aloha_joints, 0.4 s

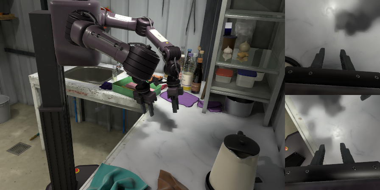R joints 75 49 -103 126 -66 -35 120, 366 -137 140, 24 7 -97, 65 -76 10, 38. L joints 84 -1 -107 69 -58 -5 -46, 517 -104 139, 15 -19 -97, 46 88 -10, 38. Torso joints 825. Camera 193 -1083 676, 13 90 -42, 99 -12 5
[1.461, -0.011, -1.874, 1.211, -1.014, -0.086, -0.808, 0.35, 1.311, 0.850, -1.803, 2.196, -1.159, -0.603, 2.091, 0.34, 0.825]

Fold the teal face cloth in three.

[1.461, -0.009, -1.874, 1.214, -1.013, -0.087, -0.808, 0.35, 1.311, 0.848, -1.803, 2.196, -1.160, -0.603, 2.093, 0.34, 0.825]
